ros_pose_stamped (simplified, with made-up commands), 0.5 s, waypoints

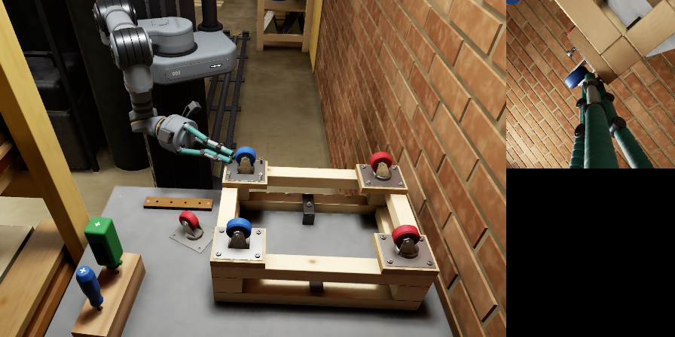R 524 0 171, 84 54 -1, -1 0 -100, 7. Base. Camera 1233 -269 775, -69 33 -65, 42 91 1
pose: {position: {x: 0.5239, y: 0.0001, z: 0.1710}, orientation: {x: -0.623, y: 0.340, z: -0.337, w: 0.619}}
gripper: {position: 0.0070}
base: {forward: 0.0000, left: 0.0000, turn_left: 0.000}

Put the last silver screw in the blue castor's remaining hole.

pose: {position: {x: 0.5233, y: 0.0002, z: 0.1648}, orientation: {x: -0.623, y: 0.340, z: -0.337, w: 0.618}}
gripper: {position: 0.0069}
